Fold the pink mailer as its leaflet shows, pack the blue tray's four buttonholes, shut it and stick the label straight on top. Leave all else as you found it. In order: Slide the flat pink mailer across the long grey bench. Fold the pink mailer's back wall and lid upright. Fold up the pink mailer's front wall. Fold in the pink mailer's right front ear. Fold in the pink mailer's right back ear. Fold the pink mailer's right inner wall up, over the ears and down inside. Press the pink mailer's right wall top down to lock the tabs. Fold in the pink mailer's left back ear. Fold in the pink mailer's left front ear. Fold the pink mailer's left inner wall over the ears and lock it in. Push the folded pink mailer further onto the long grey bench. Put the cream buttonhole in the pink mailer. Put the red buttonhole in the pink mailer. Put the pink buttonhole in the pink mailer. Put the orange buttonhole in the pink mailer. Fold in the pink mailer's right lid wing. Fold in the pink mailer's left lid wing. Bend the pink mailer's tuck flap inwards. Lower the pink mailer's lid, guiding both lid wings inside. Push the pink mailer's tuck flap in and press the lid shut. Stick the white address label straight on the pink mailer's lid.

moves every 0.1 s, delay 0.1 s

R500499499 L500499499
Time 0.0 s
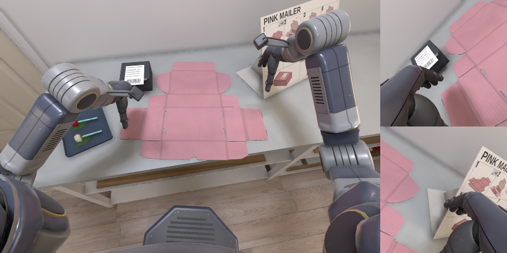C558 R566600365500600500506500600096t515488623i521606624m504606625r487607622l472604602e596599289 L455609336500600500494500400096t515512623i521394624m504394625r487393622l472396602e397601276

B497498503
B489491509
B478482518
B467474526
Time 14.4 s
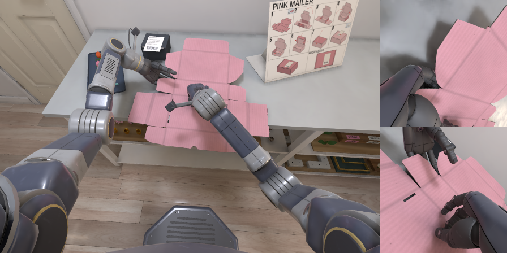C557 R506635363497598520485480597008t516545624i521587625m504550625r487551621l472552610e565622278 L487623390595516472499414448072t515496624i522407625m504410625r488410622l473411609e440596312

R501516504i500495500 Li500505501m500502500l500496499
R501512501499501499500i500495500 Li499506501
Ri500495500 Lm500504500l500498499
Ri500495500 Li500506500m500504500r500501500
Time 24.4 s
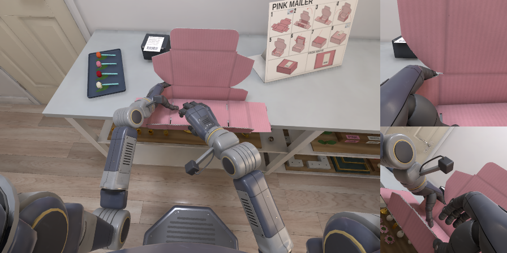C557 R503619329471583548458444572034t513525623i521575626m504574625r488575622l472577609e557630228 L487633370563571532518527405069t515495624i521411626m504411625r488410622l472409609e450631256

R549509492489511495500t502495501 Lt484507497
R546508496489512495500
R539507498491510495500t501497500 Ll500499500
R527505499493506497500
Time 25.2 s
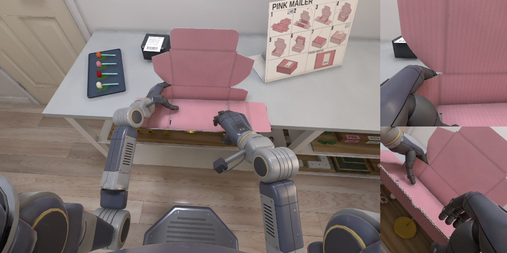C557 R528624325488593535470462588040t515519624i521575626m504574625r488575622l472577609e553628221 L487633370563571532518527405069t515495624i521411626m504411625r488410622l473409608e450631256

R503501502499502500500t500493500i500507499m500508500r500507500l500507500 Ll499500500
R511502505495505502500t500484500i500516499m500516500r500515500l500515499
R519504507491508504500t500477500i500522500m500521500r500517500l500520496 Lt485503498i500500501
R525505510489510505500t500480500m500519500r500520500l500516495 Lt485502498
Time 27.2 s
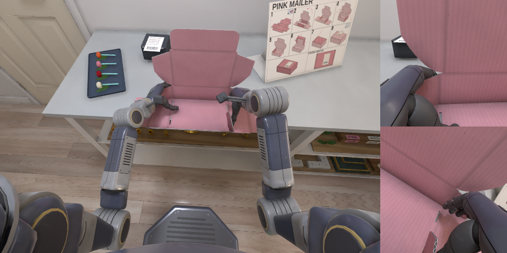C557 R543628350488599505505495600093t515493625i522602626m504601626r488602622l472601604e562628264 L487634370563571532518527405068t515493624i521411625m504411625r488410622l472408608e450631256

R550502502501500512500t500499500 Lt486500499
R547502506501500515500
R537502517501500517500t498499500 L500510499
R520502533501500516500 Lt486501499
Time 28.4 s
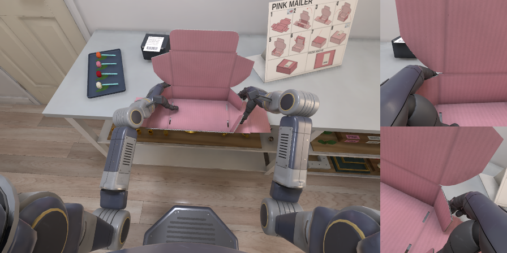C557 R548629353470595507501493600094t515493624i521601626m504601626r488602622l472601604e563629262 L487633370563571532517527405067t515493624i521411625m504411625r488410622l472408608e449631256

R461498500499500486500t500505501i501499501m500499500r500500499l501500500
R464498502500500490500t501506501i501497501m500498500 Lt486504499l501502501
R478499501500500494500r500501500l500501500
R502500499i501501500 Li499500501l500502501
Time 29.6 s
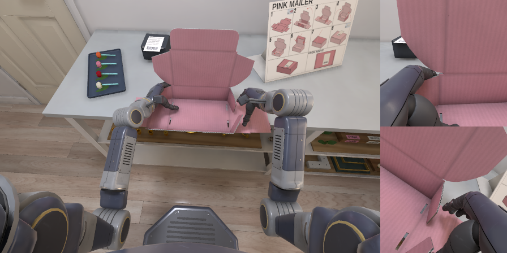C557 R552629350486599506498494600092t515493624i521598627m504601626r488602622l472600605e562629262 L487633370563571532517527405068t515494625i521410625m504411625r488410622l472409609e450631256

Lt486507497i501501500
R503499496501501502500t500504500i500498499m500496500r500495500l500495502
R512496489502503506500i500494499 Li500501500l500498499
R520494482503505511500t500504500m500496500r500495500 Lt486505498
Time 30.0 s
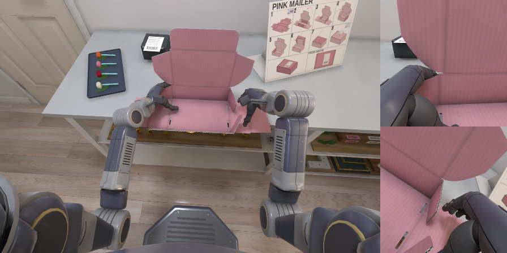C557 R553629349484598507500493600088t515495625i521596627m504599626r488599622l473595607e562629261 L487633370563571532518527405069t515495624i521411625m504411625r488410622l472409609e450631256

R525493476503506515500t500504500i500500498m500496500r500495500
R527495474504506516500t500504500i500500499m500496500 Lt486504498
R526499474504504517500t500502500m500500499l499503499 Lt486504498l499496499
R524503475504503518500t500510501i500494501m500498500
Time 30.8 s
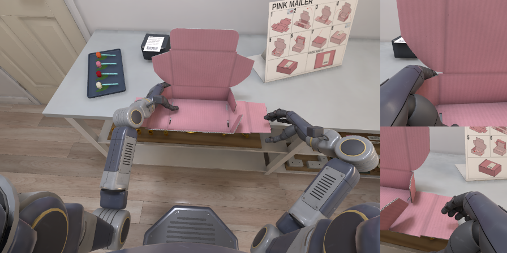C557 R572628329441578522518486597070t515506625i521589626m504592625r488593622l472594608e555631243 L487633370563571532518527405069t515494623i521411625m504411625r488410622l473409609e450631256

R516517480503501518500
R512523483502501518500 Lt487501498l499497499
R509529486502501518500t500499500
R505531490501501517500
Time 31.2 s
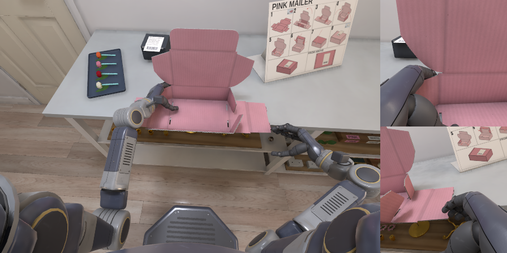C557 R578636321423557527524487596076t515502624i521592626m504592625r488593622l472594608e551631241 L487634370563571532517527405068t515494623i521411625m504411625r488410622l473409608e449631256

R500530494501501516500 Lt487500499i500501501l499498499
R493523501501500512500 Lt487499499i501501501
R485511511
R481494514500501500500 Lt487499499
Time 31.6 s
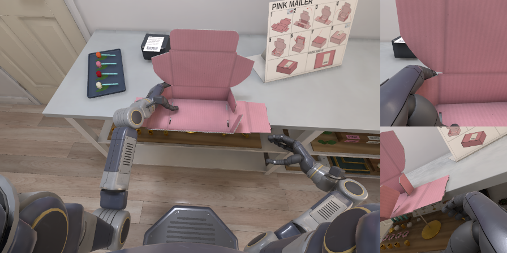C557 R576647320413539528527490596076t515501624i521592626m504592625r488593622l472594608e550631240 L487634370563571532518527405069t515494623i521410626m504411625r488410622l473409609e449631256

R485474509501504496500 Li500503500
R487462505502506493500 Ll500498499
R483459505503508489500 Lt487499499l500499500
R479464506504508486500i501500499e482494479
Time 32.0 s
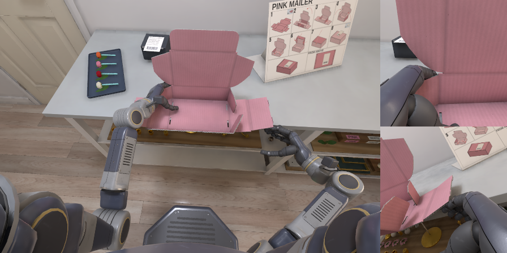C557 R570635324418545535532486594076t515501624i520592626m504592625r488593622l472594608e547630235 L487634370563571532518527405067t515493623i521411626m504411625r488410622l473410609e450631256

R477471506505507484500 Ll499498499
R477478505504506483500
R477483505503504483500 Lt487500499
R478487505503504483500 Li499502500l501501501
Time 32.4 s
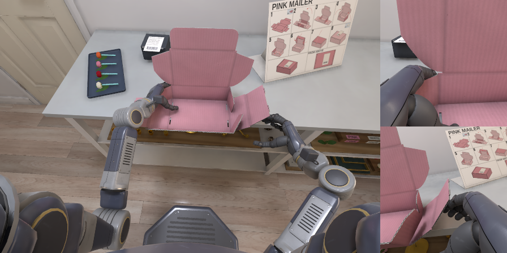C557 R561624327435561545537473589076t515501624i521592625m504592625r488593622l472594608e540627225 L487634370563571531517527405068t515493624i521410625m504411625r488410622l472409608e450631256

R479490504502503482500i501500501 Ll501502501
R480492504501503482500 Lt487501499l500501501
R481494504501503482500 Li500502500l500499500
R481496504500503482500i501499500
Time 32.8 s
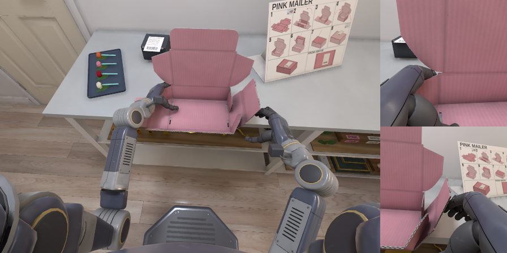C557 R553620329457575550532461586076t515501624i521593625m504592625r488593622l472594608e538624217 L487634370563571532517527405067t515493624i520411625m504411625r488410622l473410609e450631256

R481497503500503482500 Lt487502499
R482498503500503482500 Li500501500
R481499503499504482500 Lt487503499
R482500503499505482500
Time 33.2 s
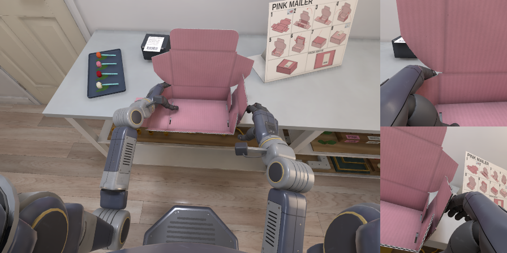C557 R546619330481583552525453585076t515501624i521593625m504592625r488593622l472594608e539622213 L487634370563571532517527405067t515493624i521412625m504411625r488410622l473409608e450631256

R482501503499505482500e498499500 Lt486504499i501500501
R483501503499505484500e502502503
R486501502499505488500 Lt486505498
R491501502499504492500 Li500501500
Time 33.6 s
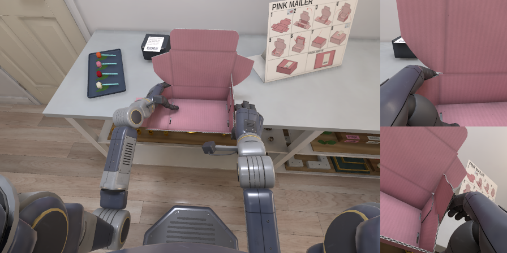C557 R540619331506586551520449583076t514501624i521592625m504592625r488593622l472594608e538622212 L487633370563571532517527405067t515493625i521411626m504411625r488410622l473409608e450631256

Rt501500500 Lt486506498
Lt486506498
hold
Rt501501500i503500500 Lt486507498
R499501502500499499500t501508500i501492500m500492500r500492500l500493502 Lt486507497
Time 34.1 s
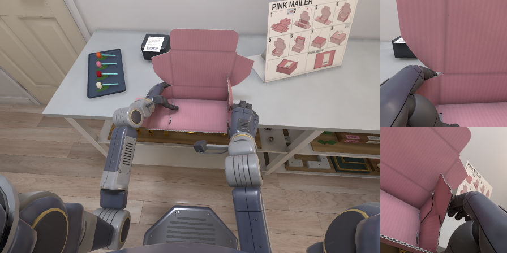C557 R539619331511585551520448583077t515501624i520592625m504592625r488593622l472594608e537623213 L487633370563571532518527405068t515493625i521411626m504411625r488410622l473409608e450631256

R500501503501498499500t500501500i501488500m500488500r500488500l500488502 Li500501499
R500501504502497499500i501487500m500488500r500488500l500487501 Lt486508497
R500501503502497499500i501487500m500489500r500489500
R499502503502497499500m500495500r500495500l500499499 Lt486507498i499499500
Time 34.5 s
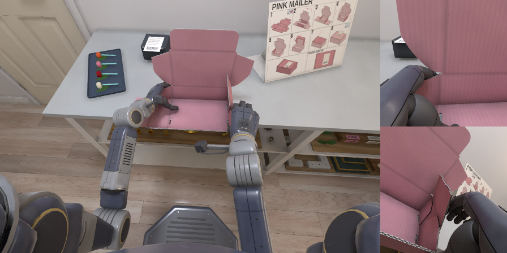C557 R539619332511584553518446582067t515502624i520585625m504581625r488582622l473581610e538623213 L487633370563571532518527405068t515494624i521412625m504411625r488410622l473408608e450631256

R499502503502498499500i501495500m500496500r500496500l500498500
R499502503502498499500i501495500l500498500 Li500499501
R499502503502498499500i501495500
R499502503502498499500 Lt487506498
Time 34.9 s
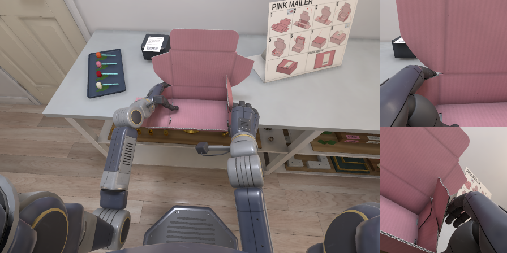C557 R539618334511582556516443580063t515500624i520580625m504575625r488576622l472578609e538622212 L487633370563571532518527405068t515494624i521410625m504411625r488410622l473408608e450631256

R499502503502498500500i501495500
R499502503502498500500t501516500i501494499m500497499r500496500l500496500 Li500501500l499500500
R499502503502498499500t502531498i501488498m500493498 Li500502500
R498502503502498499500t503542494i501482496m500490497
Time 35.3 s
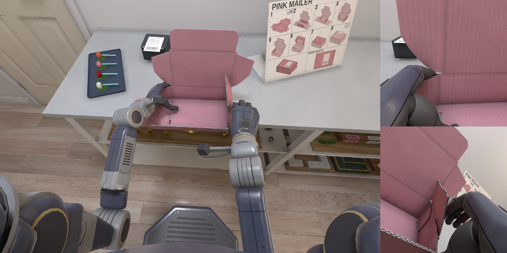C557 R539618335510580560514439578057t515503624i519576625m504574625r488574622l472576609e538622211 L487633370563571532518527405069t515494624i521410626m504411625r488410622l472409608e450631256

R498501503502498499500t502531494i501484497
R498502503501496500500t501520494i501480496m500488499r500495500l500495500 Ll501500500
R497504502499493500500t500504498i501487498m500492500r500488500l500488500
R496506502498491500500t500497500i501493499m500496501 Lt487506497
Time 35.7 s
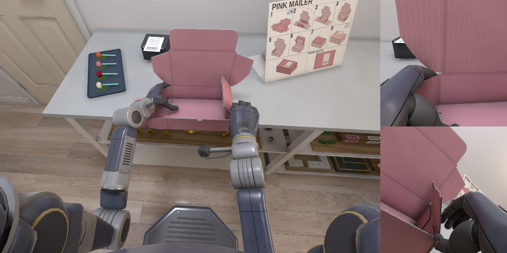C557 R539618336508577563511437577016t516534622i520567624m504562622r488570622l472572609e539622211 L487633370563571532518527405068t515494624i521411625m504411625r488410622l472408608e450631256

R494509502498492501500t501490502i501498500m500502502
R493512502499494503500t501489503i501500500 Lt488506498
R494512502499496504500t500491502m500502501
R496512501499496504500t499494501i501511501m500514501r500513500l500513500 Lt488504498
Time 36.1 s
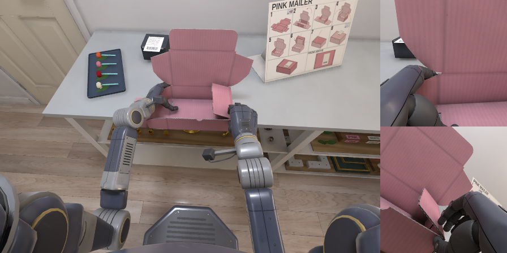C557 R537620336500578563505437578021t516526623i520564624m504559624r488559622l472561609e544623211 L487634370563571532518527405069t515494623i521410625m504411625r488410622l473408608e449631256

R496513501499496505500t500496501i500513501m500517502r500512500 Lt489503498
R496512502499497505500m501518503r500510500 Lt489503498
Ri500503500m501511501r500506500l500506500 Lt489502499
Lt489502499i500502500
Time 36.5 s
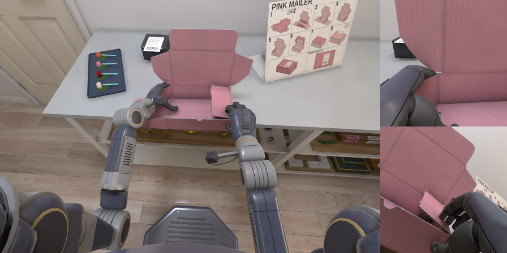C557 R535622336492577563505437577042t515520624i521576625m504577625r488571622l472573609e546623210 L487634370563571532518527405068t515494623i521410625m504411625r488410622l473409608e450631256

Rm500499500
R500500500500500500500i500498500m500494500 L500500500500500500500i500502500
Rm500494500 Lt489502499
Ri500497500m500496500
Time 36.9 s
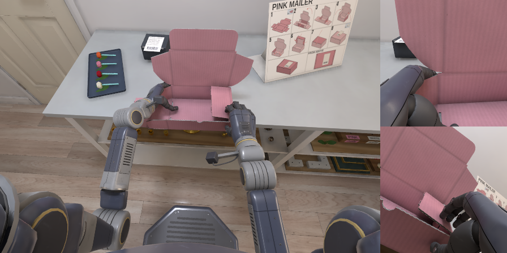C557 R535623336491577563506437577044t515519625i521577625m504579625r488575622l472577610e546622209 L487633370563571532518526405068t513494623i521411625m504411625r488410622l473409608e450631256

Rm500496500 Lt494501499
Ri501497501 Lt495501500
R501503500i501497500m499495499 Lt496500500
R502506501498500500500 Lt497500500
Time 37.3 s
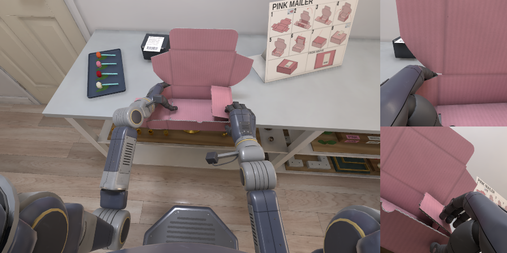C557 R535622336491577564506437577043t515519625i521575626m504577626r488575622l472577610e546622209 L487633370563570532518526405068t511494623i521412625m504411625r488410622l473409608e450631256

R503509501497499500500m500495499 Lt498501500
Ri500498500 Lt499501500i501499501l499500500
Rm500494500
Lt500501500
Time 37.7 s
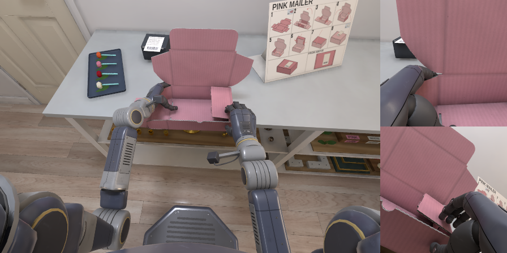C557 R536623336491577563505437577042t515519625i521575626m504577625r488575622l472577610e547623210 L487633370563571532518527405068t512494623i521410626m504411625r488410622l472409608e450631256

Rt499502499 L501503500t500500501i500501500
Ri500498499m500493499 Lt501500501l501500500
Rt499493500i500507500m500502500r500508500l501507500
R502508500497500500500t499491500i500508500m499503500 Lt501500500
